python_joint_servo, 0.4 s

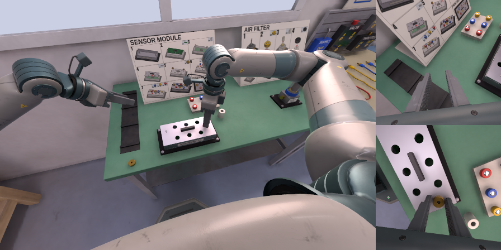R joints 82 46 -78 133 -91 98 28, 449 -199 917, 0 0 -100, 85 -53 1, 32. L joints 69 47 -61 127 -111 72 26, 590 101 987, 42 -51 -75, -77 -64 0, 34. Torso joints 653. Camera 126 -20 1369, 57 -17 -80, -28 -96 0
right.servo_j([1.427, 0.810, -1.364, 2.317, -1.582, 1.715, 0.486])
right.gripper.move(0.032)
left.servo_j([1.212, 0.818, -1.057, 2.219, -1.930, 1.256, 0.449])
left.gripper.move(0.034)
torso.move(0.653)

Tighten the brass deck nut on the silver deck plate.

right.servo_j([1.415, 0.812, -1.364, 2.316, -1.594, 1.714, -0.453])
left.servo_j([1.203, 0.819, -1.061, 2.219, -1.940, 1.250, 0.448])
torso.move(0.658)
